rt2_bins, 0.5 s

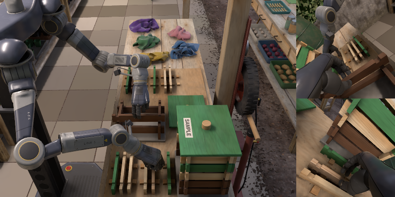R 553 -307 73, 4 0 -100, 100 2 4, 15, tips 15 32 125, 24 62 125, 7 62 125, -10 40 66, -21 39 60. L 480 -92 169, 1 -5 -100, -1 100 -5, 8, tips 15 -36 125, 24 -59 125, 6 -59 125, -10 -43 56, -22 -42 51. Base. Camera 597 -1029 1025, -5 77 -63, 100 4 -3

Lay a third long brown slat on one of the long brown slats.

0 128 128 128 128 128 128 216 128 128 128 128 128 128 128 128 128 128 128 128 128 128 128 126 128 112 127 130 126 255 128 128 128 128 128 128 128 128 128 128 128 128 128 128 128 128 128 128
